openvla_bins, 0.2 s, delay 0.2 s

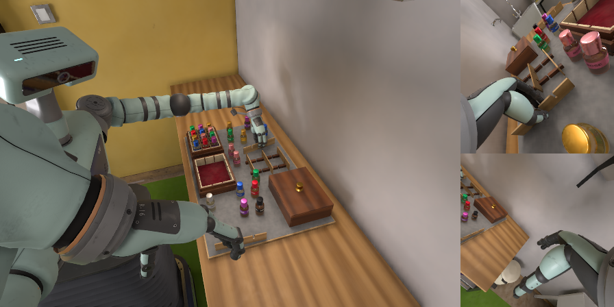R -45 119 278, 7 77 64, 96 -22 16, 81, tips 13 -10 103, 18 89 104, 3 90 105. L 120 -43 1045, 7 77 64, -42 -56 71, 15, tips 12 -25 104, 18 -53 105, 4 -53 105. Base. Camera 685, -7 -77 -64

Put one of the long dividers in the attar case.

128 128 128 128 128 128 255 128 128 128 128 128 128 128 128 128 128 128 128 128 128 128 11 128 128 128 128 130 128 128 130 128 128 128 128
